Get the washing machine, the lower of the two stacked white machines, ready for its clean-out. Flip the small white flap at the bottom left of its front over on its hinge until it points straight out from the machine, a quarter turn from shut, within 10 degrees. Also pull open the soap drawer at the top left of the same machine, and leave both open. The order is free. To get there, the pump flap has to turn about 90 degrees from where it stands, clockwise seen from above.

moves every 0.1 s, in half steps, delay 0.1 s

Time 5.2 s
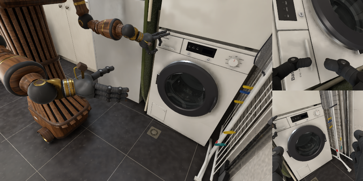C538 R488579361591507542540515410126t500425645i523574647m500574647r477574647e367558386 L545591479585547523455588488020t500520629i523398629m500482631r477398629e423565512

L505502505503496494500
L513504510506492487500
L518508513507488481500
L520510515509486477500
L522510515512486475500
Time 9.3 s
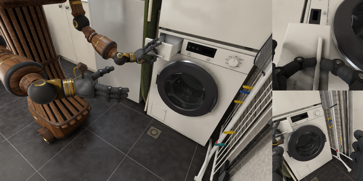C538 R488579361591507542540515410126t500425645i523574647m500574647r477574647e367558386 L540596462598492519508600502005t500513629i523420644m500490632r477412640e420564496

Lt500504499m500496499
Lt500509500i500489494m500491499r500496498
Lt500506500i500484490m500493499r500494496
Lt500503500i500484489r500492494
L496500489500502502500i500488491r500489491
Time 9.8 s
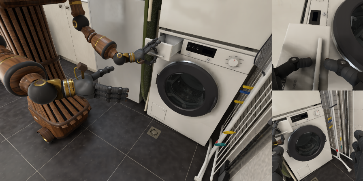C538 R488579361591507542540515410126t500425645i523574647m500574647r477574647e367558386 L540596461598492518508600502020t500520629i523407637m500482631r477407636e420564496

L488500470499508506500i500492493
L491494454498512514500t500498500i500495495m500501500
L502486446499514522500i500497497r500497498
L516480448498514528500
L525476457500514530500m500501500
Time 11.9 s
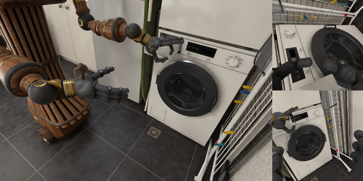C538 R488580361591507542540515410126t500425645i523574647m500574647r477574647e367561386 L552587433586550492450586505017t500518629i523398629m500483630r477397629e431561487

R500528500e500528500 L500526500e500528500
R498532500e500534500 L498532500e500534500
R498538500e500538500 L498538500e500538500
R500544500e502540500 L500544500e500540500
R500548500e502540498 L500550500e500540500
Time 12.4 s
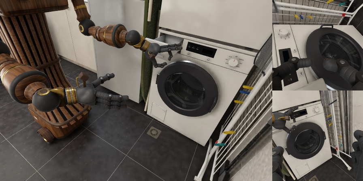C538 R488590361591507542540516410126t500425645i523574647m500574647r477574647e367570386 L552596433586550492450586505017t500518629i523398629m500483630r477397629e431571487

R500546500e502540500 L500546500e500540500
R500542500e500540500 L500542500e500540500
R500538500e500540500 L500538500e500540500
R500536500e500540500 L500536500e500540500
R500538500e500540500 L500538500e500540500
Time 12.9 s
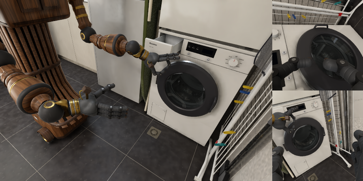C538 R488602361591507542540515410126t500425645i523574647m500574647r477574647e367581386 L552609433586550492450586505017t500518629i523398629m500483630r477397629e431582487

R500540500e500540500 L500540500e500540500
R500540500e500540500 L500540502e500540500
R500538500e500540500 L500538502e500540500
R500540500e500540500 L498540500e500540500
R500538500e500540500 L498538500e500540500
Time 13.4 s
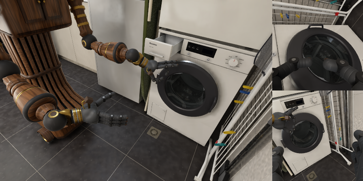C538 R488614361591507542540515410126t500425645i523574647m500574647r477574647e367593386 L552620433586550492450586505017t500518629i523398629m500483630r477397629e431593487

R498536500e498540502 L500536500e500540500
R498540502e500540500 L500540500e500540500
R500540502e500540500 L500540500e500540500
R500538500e500540500 L500538500e500540500
R500538500e500540500 L500536500e500540500
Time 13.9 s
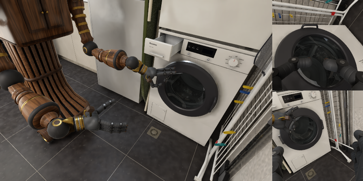C538 R488625361591507542540515410126t500425645i523574647m500574647r477574647e367604386 L552631433586550492450586505017t500518629i523398629m500483630r477397629e431605487

R500540500e500540500 L500540500e500540500
R500540500e500540500 L500540500e500540500
R500538500e500540500 L500538500e500540500
R500536500e500540500 L500536500e500540500
R500540500e500540500 L498540500e500540500
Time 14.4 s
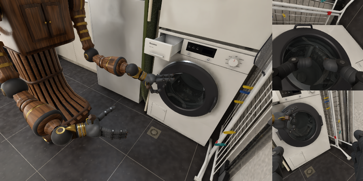C538 R488636361591507542540516410126t500425645i523574647m500574647r477574647e367615386 L552642433586550492450586505017t500518629i523398629m500483630r477397629e432616487

R498540500e500540500 L498540500e500540500
R500538500e500540500 L500538502e500540500
R500538500e500540500 L500538502e500540500
R500540500e500540500 L500542500e500540500
R500538500e500540500 L500538500e500540500
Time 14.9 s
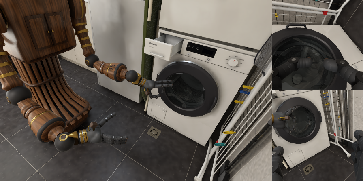C538 R488647361591507542540515410126t500425645i523574647m500574647r477574647e367626386 L552654433586550492450586505017t500518629i523398629m500483630r477397629e431627487

R500538500e500540500 L500536500e500540500
R500538502e500540500 L500538500e500540500
R500542502e500540500 L500542500e500540500
R500540500e500540500 L500540500e500540500
R500538500e500540500 L500538500e500540500
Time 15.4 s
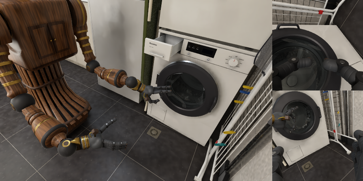C538 R488659361591507542540516410126t500425645i523574647m500574647r477574647e367638386 L552665433586550492450586505017t500518629i523398629m500483630r477397629e431638487

R498538500e498540500 L500538500e500540500
R498540500e500540500 L500538500e500540500
R500538500e500540500 L500538500e500540500
R500538500e500540500 L500540500e500540500
R500538500e500540500 L500538500e500540500
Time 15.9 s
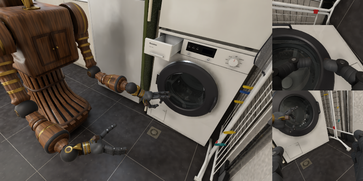C538 R488670361591507542540515410126t500425645i523574647m500574647r477574647e367649386 L552676433586550492450586505017t500518629i523398629m500483630r477397629e431650487

R500534500e500540500 L500534500e500540500
R500528500e498540502 L500528500e500540500
R500522500e498532502 L498520500e500532500
R500514500e498520500 L498514500e500520500
R500508500e500508500 L500508502e500508500
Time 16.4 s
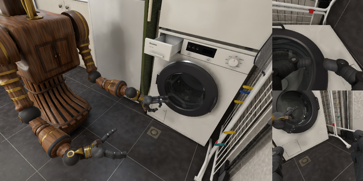C538 R488678361591507542540515410126t500425645i523574647m500574647r477574647e367658386 L552684433586550491450586505017t500518629i523398629m500483630r477397629e431659486

hold
hold
hold
R500504500 L500504500
R500510500e500512500 L500512500e500512500
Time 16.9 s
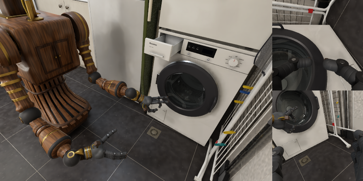C538 R488679361591507542540516410126t500425645i523574647m500574647r477574647e367658386 L552685433586550492450586505017t500518629i523398629m500483630r477397629e431659487

R500520502e498524502 L500520500e500524500
R500530502e498532502 L500528500e500532500
R500536500e500536500 L500536500e500536500
R498544500e500540498 L500544500e500540500
R500552500e502540498 L500552500e500540500
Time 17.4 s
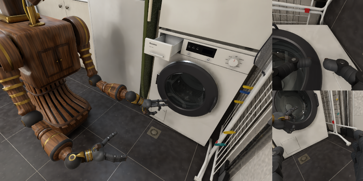C538 R488688361591507542540516410126t500425645i523574647m500574647r477574647e367667386 L552695433586550492450586505017t500518629i523398629m500483630r477397629e431668487

R500546500e502540498 L500546500e500540500
R500540500e500540500 L500542500e500540500
R498538500e500540500 L500536500e500540500
R500538500e500540500 L500538500e500540500
R500540500e500540500 L500540500e500540500
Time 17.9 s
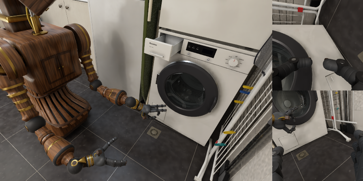C538 R488701361591507542540515410126t500425645i523574647m500574647r477574647e367678386 L552707433586550492450586505017t500518629i523398629m500483630r477397629e431679487

R500538500e500540500 L500538500e500540500
R500538500e500540500 L500538500e500540500
R500542500e500540500 L500542500e500540500
R500540500e500540500 L500540500e500540500
R500538500e500540500 L500540500e500540500
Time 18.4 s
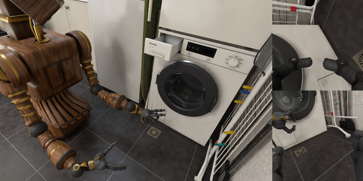C538 R488712361591507542540516410126t500425645i523574647m500574647r477574647e367690386 L552718433586550492450586505017t500518629i523398629m500483630r477397629e432691487

R500538500e500540500 L498538500e500540500
R500540500e500540500 L498538500e500540500
R500540500e500540500 L500538500e500540500
R500538500e500540500 L500540500e500540500
R500536500e500540500 L500538500e500540500
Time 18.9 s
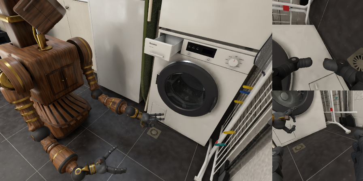C538 R488723361591507542540516410126t500425645i523574647m500574647r477574647e367701386 L552730433586550492450586505017t500518629i523398629m500483630r477397629e431702487

R500538500e500540500 L500538500e500540500
R500540500e500540500 L500538500e500540500
R500540500e500540500 L500538500e500540500
R500538500e500540500 L500538500e500540500
R500536500e498540500 L500538500e500540500
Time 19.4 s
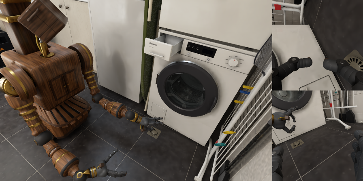C538 R488734361591507542540516410126t500425645i523574647m500574647r477574647e367712386 L552741433586550492450586505017t500518629i523398629m500483630r477397629e431713487

R500530500e498540502 L500532500e500540500
R500522500e496536501 L500522500e500534500
R500512500e498520500 L500512500e500520500
hold
hold
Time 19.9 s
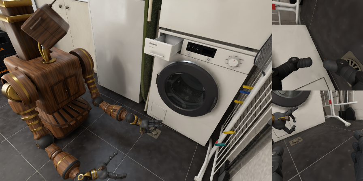C538 R488740361591507542540515410126t500425645i523574647m500574647r477574647e367720386 L552746433586550491450586505017t500518629i523398629m500483630r477397629e431720487

hold
hold
hold
L508498517499494494500
L515498535500488486500
L521498550501484478500
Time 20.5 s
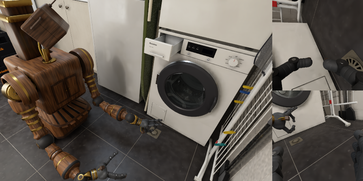C538 R488740361591507542540515410126t500425645i523574647m500574647r477574647e367719386 L554746437589546495454589503017t500518629i523398629m500483630r477397629e431720488

L526498558500480474500
L527498563500478472500
L527496563500478472500
L527496563500480472500
L529496563500478472500
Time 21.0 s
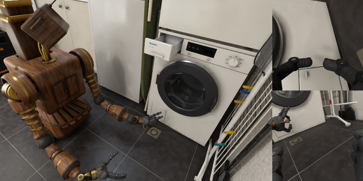C538 R488740361591507542540515410126t500425645i523574647m500574647r477574647e367719386 L562744455597521514479598496017t500518629i523398629m500483630r477397629e434721493

L529496563500478472500
L531494563502478470500
L531496563500478472500
L531496561500480474500
L532496557501484478500
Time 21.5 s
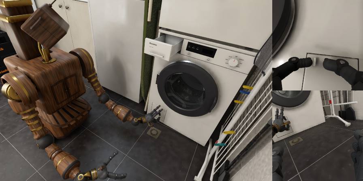C538 R488740361591507542540515410126t500425645i523574647m500574647r477574647e367719386 L570743473594495534507600496017t500518629i523398629m500483630r477397629e446716493

L534496554500488486500
L536498546499494494500
L533498535498498498500t500496500m500504500
L523500524m500505500
L512500514t500496500m500505500
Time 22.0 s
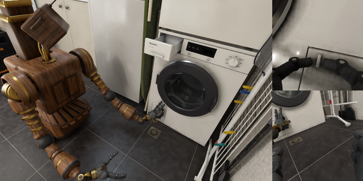C538 R488740361591507542540515410126t500425645i523574647m500574647r477574647e367719386 L579742484591488539515599496012t500516629i523398629m500486631r477397629e457710494

Lt500496500m500505500
L502498502m500505500
Lt500497500m500505500
Lt500497500m500501500
Lt500496500m500499500
Lt500498498i500501501m500506496r500501501
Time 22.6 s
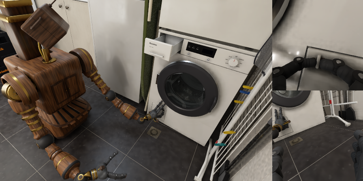C538 R488740361591507542540515410126t500425645i523574647m500574647r477574647e367719386 L579742485591488539515599496003t500511629i523398629m500490631r477397629e457709494

Lt500491494i500503503m500518488r500504503
L502498502500500500500t500486489i500506505m500527479r500507506
Lt500483487i500506505m500527477
Li500506505m500528477
L498498498500506500500t500482487i500506505
L495498493498512500500i500507505
